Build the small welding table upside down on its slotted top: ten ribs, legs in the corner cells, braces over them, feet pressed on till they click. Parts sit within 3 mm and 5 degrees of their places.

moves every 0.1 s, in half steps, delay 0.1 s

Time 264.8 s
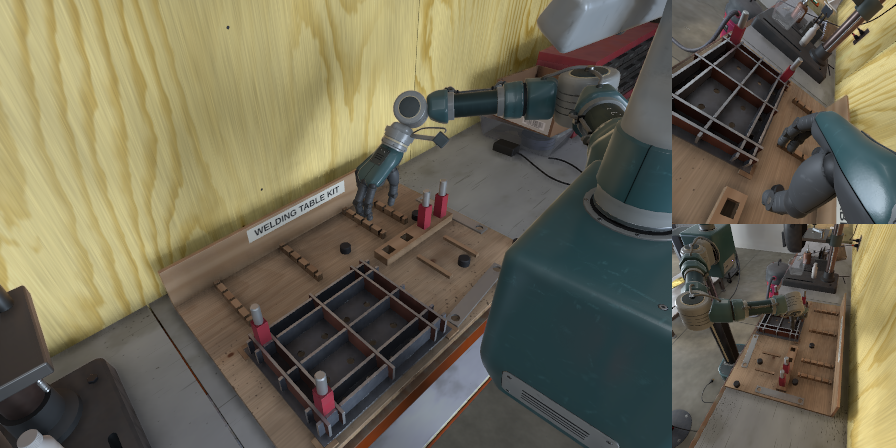C538 R519636442499600500421499439057t515511624i524583625m506583625r490540565l479540559e613576434

R577506569
R579504568
R579504568501502497500e517496493
R575506566e509496496
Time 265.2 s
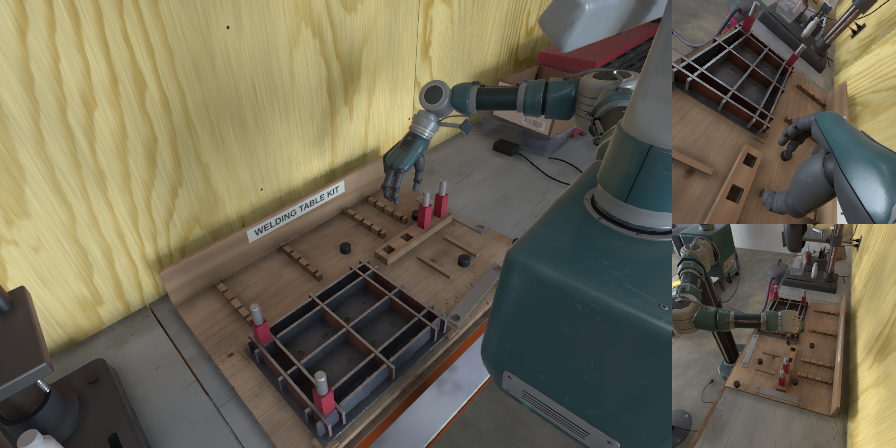C538 R536637458499600500420499440057t515511624i524583625m506583625r490540565l479540559e621578431

R563512554e503502498
R542522534e499508498
R521520517
R508512504
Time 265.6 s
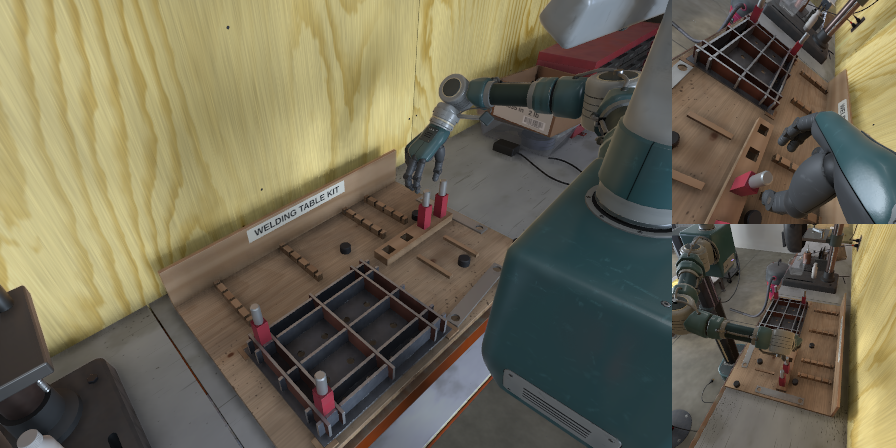C538 R550641471500600500420500440057t515511624i524583625m506583625r490540565l479540559e622578431

R501502497
hold
hold
R499514496t500506500i500495500m500495500
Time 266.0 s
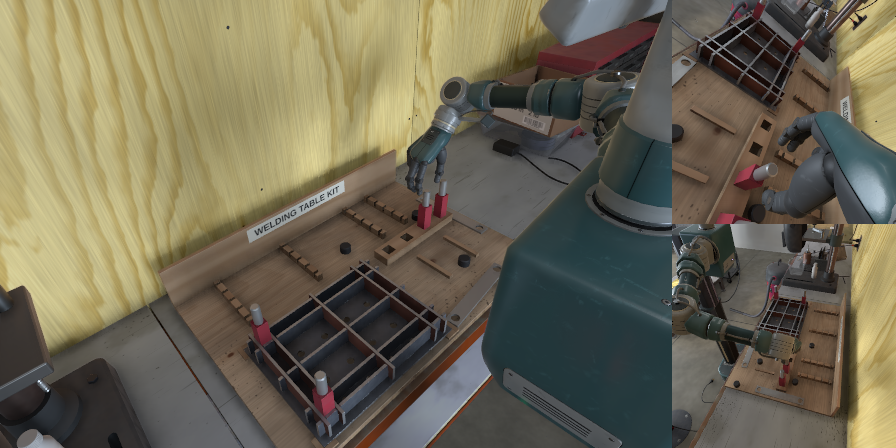C538 R551642471500600500420500440057t515511624i524583625m506583625r490540565l479540559e622578431

R499534496501500502500
R499550496t500505500i500495500m500495500
R501556497t500504500i500495500m500495500
R499556496t500504500i500495500m500495500
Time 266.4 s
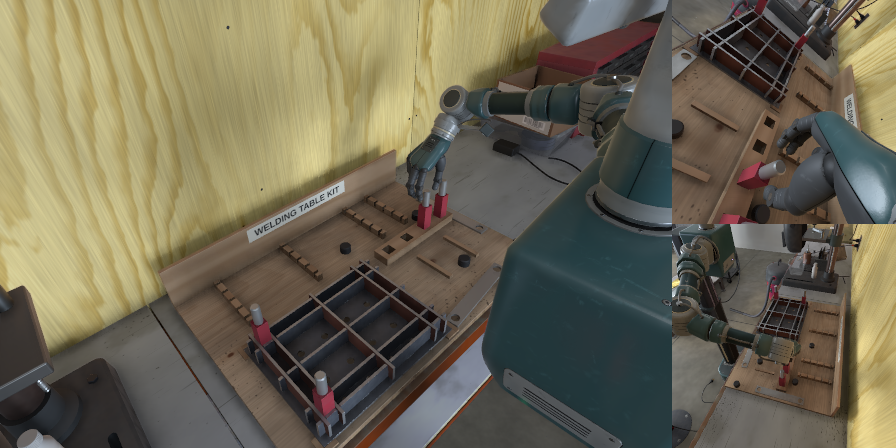C538 R551649471499600500420500440047t515516624i524578625m506578625r490540565l479540559e621580431

R499550496t500504500i500495500m500495500
R499538496t500504500i500495500m500495500
R501526497t500504500i500495500m500495500e487506506
R501514497t500504500i500495500m500495500
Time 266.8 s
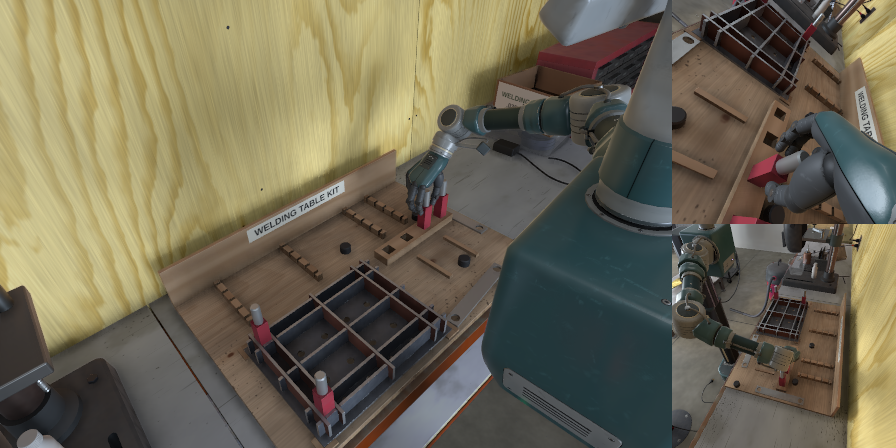C538 R550660471499600500420500440034t515521625i524571625m506571625r490540565l479540559e619584431

R501502497t500504500i500495500m500495500
Rt499505500i500495500m500495500
Rt499505500i500494500m500495500
Rt500505500i500494500m500495500
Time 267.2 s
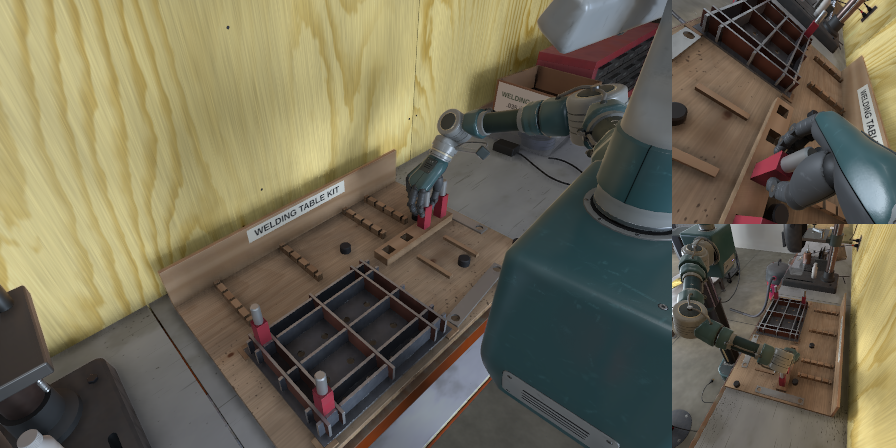C538 R551662471499600501420500440025t515526625i524565626m506565625r490540565l479540559e618584432

Rt501505499i500497499m500498499
Rt502516495i499494497m500494496r500501498l500500498
Rt503526491i498489496m500489495r500500497
Rt503526490i498487495m499488494r500500497l501500497
